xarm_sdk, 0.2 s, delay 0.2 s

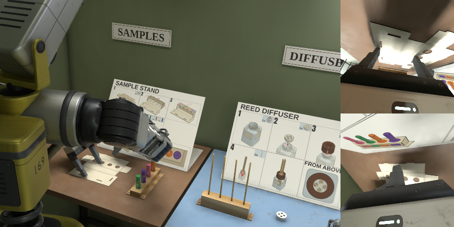R 566 -74 32, 12 39 -91, -26 -88 -41, 0. L 466 -6 17, -15 -52 -84, 96 -28 0, 90. Base. Camera -652 -402 782, 91 8 -41, 11 -99 5
right.set_servo_cartesian([565.9, -74.4, 32.1, -155.9, 0.0, -16.5])
right.set_gripper_position(0)
left.set_servo_cartesian([466.3, -5.7, 17.0, -180.0, 32.9, 73.8])
left.set_gripper_position(695)
base.move(0.0, 0.0, 0.0)

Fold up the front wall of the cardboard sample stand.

right.set_servo_cartesian([586.2, -80.2, 21.9, -155.9, 0.1, -16.4])
left.set_servo_cartesian([466.2, -4.3, 4.0, -179.8, 32.1, 73.9])
left.set_gripper_position(696)
base.move(-0.2, 0.0, 0.0)
